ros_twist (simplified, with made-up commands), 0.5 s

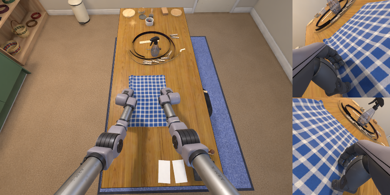R 623 -140 16, -1 0 -100, 98 20 -1, 43, tips 15 17 124, 23 76 125, 5 75 125, -13 76 122, -34 77 109. L 616 125 16, 0 0 -100, -99 14 0, 43, tips 15 -17 124, 23 -76 125, 5 -75 125, -13 -76 122, -34 -77 109. Base. Head 0 66. Camera 220 0 910, 41 0 -91, 0 -100 0

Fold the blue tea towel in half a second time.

right_twist: {linear: {x: -0.001, y: 0.001, z: -0.005}, angular: {x: 0.00, y: 0.00, z: 0.00}}
right_gripper: {position: 0.044}
right_thumb: {thumb_x: 0.000, thumb_y: 0.000, thumb_z: 0.000}
right_index: {index_x: 0.000, index_y: 0.000, index_z: 0.000}
right_middle: {middle_x: 0.000, middle_y: 0.002, middle_z: 0.001}
right_ring: {ring_x: 0.000, ring_y: 0.000, ring_z: 0.000}
right_little: {little_x: 0.000, little_y: 0.000, little_z: 0.000}
left_twist: {linear: {x: 0.000, y: -0.001, z: -0.007}, angular: {x: 0.00, y: 0.00, z: 0.00}}
left_gripper: {position: 0.045}
left_thumb: {thumb_x: 0.000, thumb_y: 0.000, thumb_z: 0.000}
left_index: {index_x: 0.000, index_y: 0.000, index_z: 0.000}
left_middle: {middle_x: 0.000, middle_y: -0.002, middle_z: 0.000}
left_ring: {ring_x: 0.000, ring_y: 0.000, ring_z: 0.000}
left_little: {little_x: 0.000, little_y: 0.000, little_z: 0.000}
cmd_vel: {linear: {x: 0.000, y: 0.000}, angular: {z: 0.000}}
head: {pan: 0.00, tilt: 0.00}
